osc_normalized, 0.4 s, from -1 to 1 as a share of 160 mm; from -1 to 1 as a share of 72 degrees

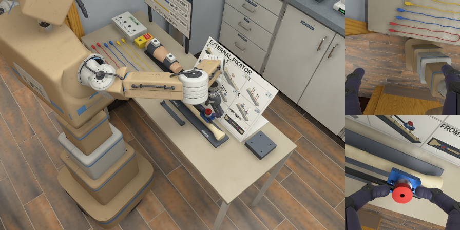R 354 -495 116, 0 0 -100, 14 -99 0, 37, tips 0 -27 130, 0 27 131. L 298 281 327, 0 0 -100, 0 -100 0, 126, tips 0 75 146, 0 -74 147. Base. Camera -339 -888 1215, 43 38 -82, 66 -76 0

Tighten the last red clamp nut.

[-0.012, 0.000, 0.014, -0.005, -0.004, 0.023, 0.52, 0.000, 0.037, 0.000, 0.000, -0.032, -0.002, 0.000, 0.000, 0.000, 0.000, 0.000, 0.000, -1.00, 0.000, 0.000, 0.000, 0.000, 0.000, 0.000, 0.000, 0.000, 0.000]
